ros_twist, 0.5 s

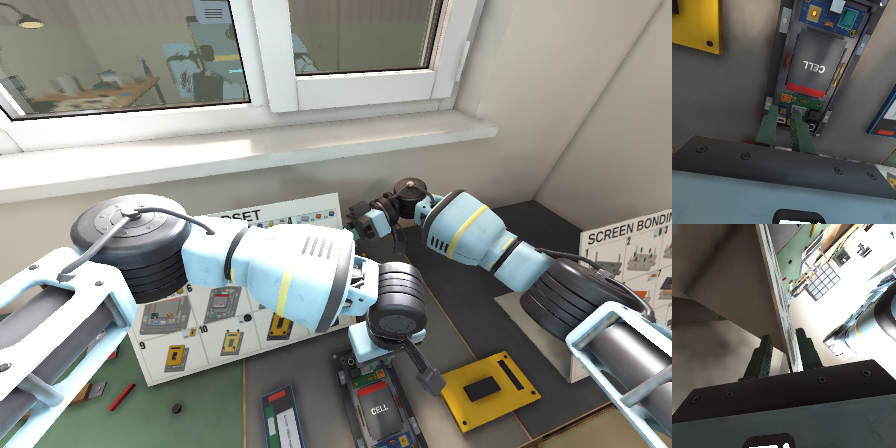R 540 -5 171, -38 88 -27, -84 -21 51, 34. L 356 -92 50, 0 -1 -100, -25 97 0, 19. Base. Head -3 41. Camera 191 -4 535, 75 -4 -66, -5 -100 0

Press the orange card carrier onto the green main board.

right_twist: {linear: {x: 0.000, y: 0.001, z: 0.000}, angular: {x: 0.00, y: 0.00, z: 0.00}}
right_gripper: {position: 0.021}
left_twist: {linear: {x: 0.000, y: 0.000, z: 0.000}, angular: {x: 0.00, y: 0.00, z: 0.00}}
left_gripper: {position: 0.019}
cmd_vel: {linear: {x: 0.000, y: 0.000}, angular: {z: 0.000}}
head: {pan: 0.00, tilt: 0.00}
